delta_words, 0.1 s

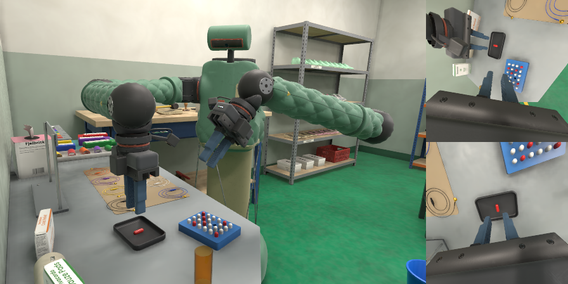R -156 251 524, 0 100 0, 71 0 -71, 26. L -5 164 581, -52 76 -37, 57 64 51, 19. Camera 322, 1 21 98, 100 -3 0

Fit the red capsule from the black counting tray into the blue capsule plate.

R left 6 down 29 near 8 tipaway 0 L right 1 tipaway 0
